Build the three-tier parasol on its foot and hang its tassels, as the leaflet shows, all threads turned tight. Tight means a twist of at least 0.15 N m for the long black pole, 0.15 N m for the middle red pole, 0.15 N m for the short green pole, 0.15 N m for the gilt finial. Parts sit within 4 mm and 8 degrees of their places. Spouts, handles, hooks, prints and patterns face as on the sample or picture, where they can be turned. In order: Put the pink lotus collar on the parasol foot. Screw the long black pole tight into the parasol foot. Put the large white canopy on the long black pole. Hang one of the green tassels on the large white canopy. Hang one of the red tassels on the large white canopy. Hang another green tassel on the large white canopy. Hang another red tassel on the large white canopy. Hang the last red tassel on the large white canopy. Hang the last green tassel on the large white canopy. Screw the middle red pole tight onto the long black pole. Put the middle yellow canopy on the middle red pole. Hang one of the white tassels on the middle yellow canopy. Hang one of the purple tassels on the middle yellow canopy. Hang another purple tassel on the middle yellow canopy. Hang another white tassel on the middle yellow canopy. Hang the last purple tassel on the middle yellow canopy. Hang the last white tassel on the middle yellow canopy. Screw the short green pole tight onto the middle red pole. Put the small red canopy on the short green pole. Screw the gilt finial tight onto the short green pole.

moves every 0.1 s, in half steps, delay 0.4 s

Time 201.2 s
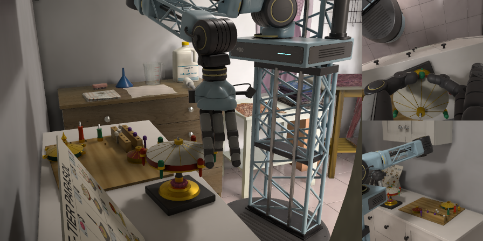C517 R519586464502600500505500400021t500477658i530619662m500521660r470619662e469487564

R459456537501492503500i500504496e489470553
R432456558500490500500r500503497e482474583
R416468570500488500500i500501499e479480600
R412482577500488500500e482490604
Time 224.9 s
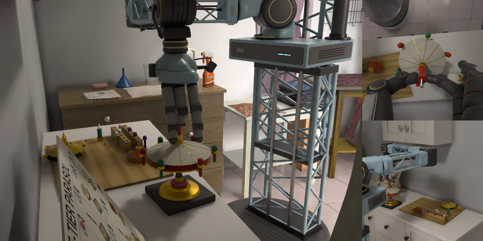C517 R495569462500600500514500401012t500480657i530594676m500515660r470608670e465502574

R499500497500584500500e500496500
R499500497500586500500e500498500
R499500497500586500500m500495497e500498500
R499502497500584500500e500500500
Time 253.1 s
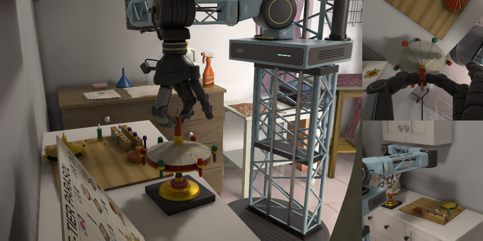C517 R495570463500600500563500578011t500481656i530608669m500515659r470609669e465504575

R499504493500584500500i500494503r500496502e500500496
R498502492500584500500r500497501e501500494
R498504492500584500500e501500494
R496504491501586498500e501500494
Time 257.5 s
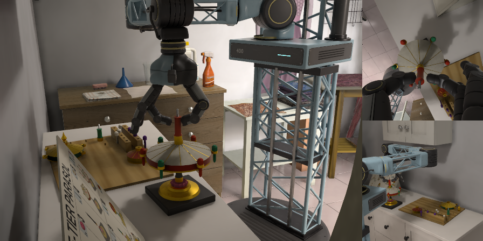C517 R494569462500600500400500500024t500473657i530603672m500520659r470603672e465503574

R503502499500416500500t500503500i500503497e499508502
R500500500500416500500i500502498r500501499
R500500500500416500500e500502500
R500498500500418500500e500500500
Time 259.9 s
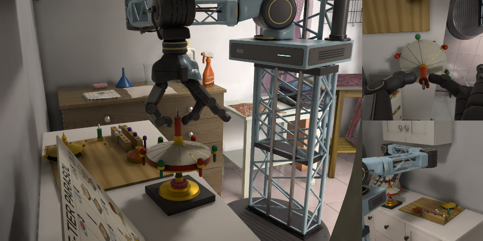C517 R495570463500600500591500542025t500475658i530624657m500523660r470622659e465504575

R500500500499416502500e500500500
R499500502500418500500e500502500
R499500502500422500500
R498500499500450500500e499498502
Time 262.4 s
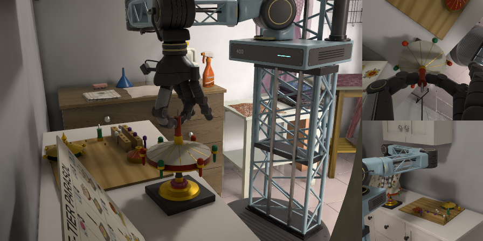C517 R495570463500600500563500578011t500481657i530611667m500515659r470608670e465505575

R499502493500586500500
R499504493500586500500i500495502m500488495e501498494
R498504492500586500500
R498502492501584498500
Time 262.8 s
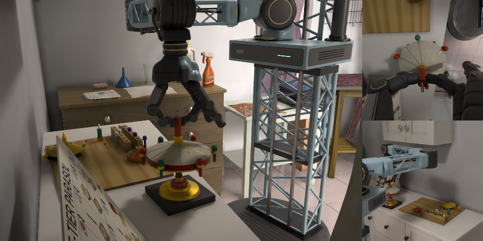C517 R495570463501600500596499529011t500482657i530601673m500516659r470608670e465505575

R498502492501584498500
R497502494501584498500e499516493
R495502493500586500500e501522494
R495504493500586500500e502516492
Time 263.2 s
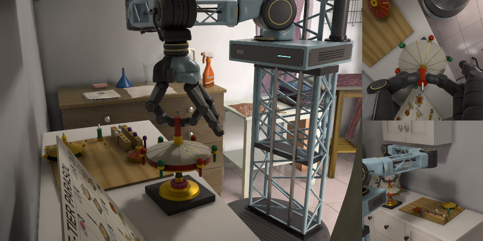C517 R495571463500600499595500470011t500482657i530596676m500516659r470608670e465505575

R494504494503586499500e502504492
R494504494501584498500e501500494
R493504496501584498500
R492504498500586500500e498502499
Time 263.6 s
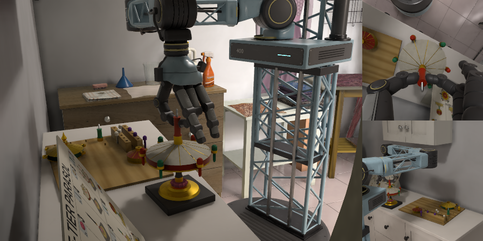C517 R495570463500600499562499422011t500481657i530596676m500515659r470608670e465505575

R490504497501586498500e500506500
R492504498501586498500e500508500
R491504500501584498500e500502500
R491504500500584500500e500504500
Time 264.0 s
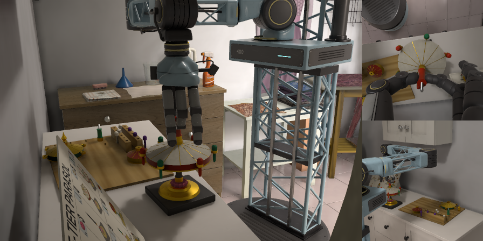C517 R496571462500600500508500400011t500480657i530596676m500514659r470608670e465504574

R490504501500586500500e498504504
R492504502501586498500e498504504
R493504501501586498500
R496504500501584498500
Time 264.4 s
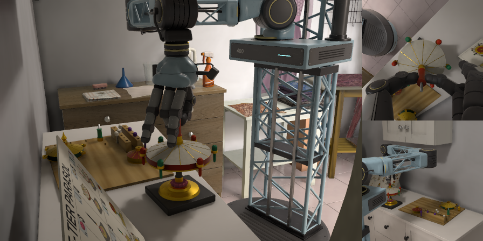C517 R495571462500600500451500413011t500480657i530596676m500514659r470608670e466505574

R496502498500586500500
R497504496498586499500
R497502496500586500500e497528501
R496502498500586500500e499536502
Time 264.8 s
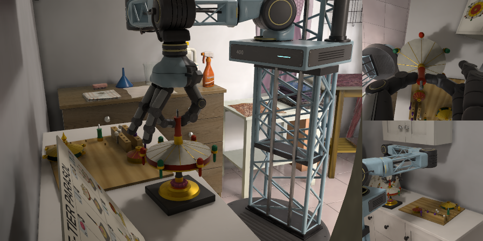C517 R494571463500600500410500456011t500479657i530596676m500513659r470608670e465504574

R496504498501586498500t500509495i500499501m500492496e500526500
R497502501500580500500
R499502502500552500500
R499502502
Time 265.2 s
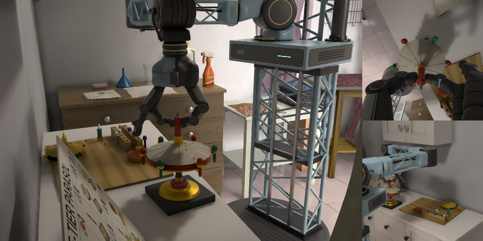C517 R495571463500600500401500514011t500479658i530596676m500513659r470608670e465503575

Re500508500
R501502503501500498500
hold
hold
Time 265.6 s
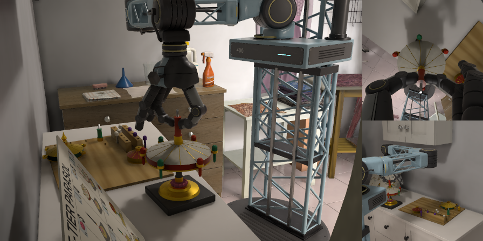C517 R494571462499600500417500556011t500479658i530595677m500513658r470608670e465505574

R501496503500500500500t500504498m500496499
R501492503t500499500m500499500
R501492503500498500500m500501500
R501494503498488499500
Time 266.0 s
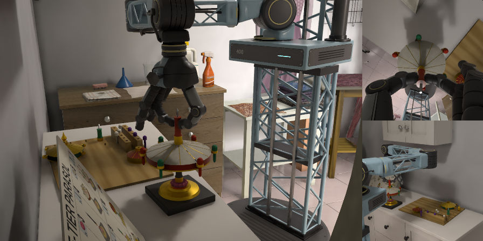C517 R494571462500600500417500556011t500479657i530595677m500513658r470608670e465506574

R499496502498462499500t500500499m500501499
R498498499500436500500t500499499m500501499e499494502
R498498499500418500500t500495500i500502499m500505500r500501499e500498500
R500500500500412500500i500516491m500507501r500508494
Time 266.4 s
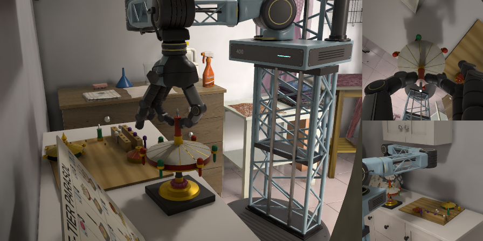C517 R494570463500600501417499556014t500477658i530595677m500514659r470608670e465505574

R500500500499412502500i500522487r500512491
R501500498499412502500t500499500i500522486m500504501r500511491e498504499
R501500498500412500500t500502500i500514489r500509493e500512500
R501502498500412500500i500508493r500506495e500510500
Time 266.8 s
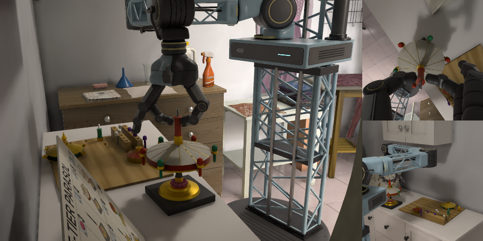C517 R494570463500600500400500505022t500474658i530599674m500519659r470610669e465503574

R500498500500412500500i500505496e500500500
R503500499500412500500i500503497e500502500
R501500498500412500500e500500500
R501500498500412500500i500501499e500500500
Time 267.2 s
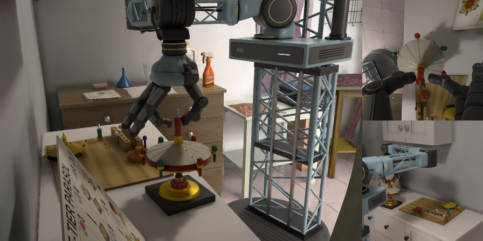C517 R494570462500600500412500453026t500473658i530620661m500522659r470622660e465504574

R502500501500414500500e500500500
R502500501500414500500r500500499e500500500
R502500501500412500500e500500500
R502498501499412502500r500502498e500498500
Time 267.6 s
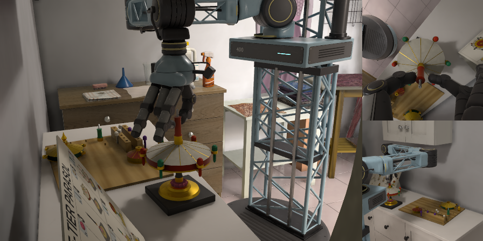C517 R494570462500600500464500407025t500475658i530624657m500523660r470624657e465504574

R502500501499412502500e500498500
R502500501500412500500e500500500
R500500500500412500500e500500500
R500500500500412500500e500500500
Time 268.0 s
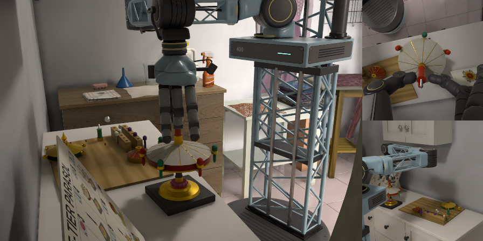C517 R495570462500600500517500401025t500475658i530625656m500523660r470621661e465504574

R502500501500412500500e500500500
R502498501500414500500e500500500
R502500501500414500500e500500500
R499500502499412502500e500498500
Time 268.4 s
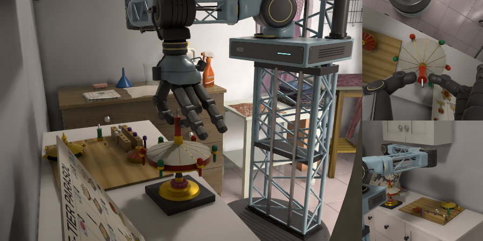C517 R495570462500600500571500430025t500475658i530625657m500523660r470623658e465504574

R499500502499412502500e500498500
R499500502500418500500e500500500
R500500500500446500500
R500500500
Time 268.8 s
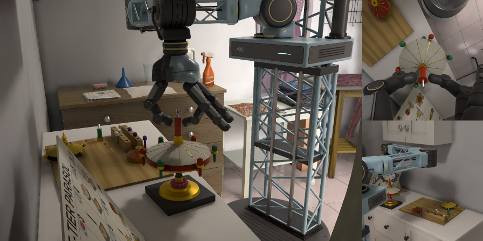C517 R495570462501600500599499484025t500475658i530625657m500523660r470623658e465504574

hold
hold
R501500503500502500500t500502500m500499501r500502498
R503500504t500505500m500496501
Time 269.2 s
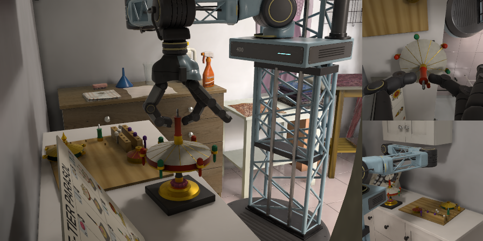C517 R495570463500600500595500531025t500475658i530625657m500523660r470623658e465503574

R503498504500504500500m500495500
Rt500504500m500495500r500502498
R502500501500504500500t500503500m500495500
Rt500498500m500495500
R500502500500502500500t500500499m500498499
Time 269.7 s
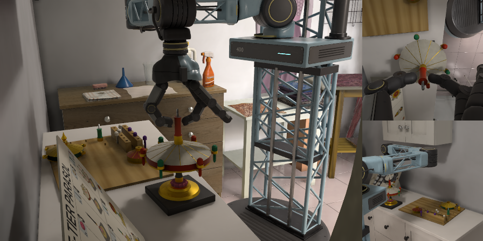C517 R495570463500600500595500531022t500476658i530625657m500521660r470623659e465503575

R500504500500508500500t500503497i500495504m500494496r500500499
R498506499500532500500t500507496i500493506m500491494r500496503
R498506499500560500500i500493506m500490494r500493506
R498504499500578500500t500507497i500492506m500489495r500494505
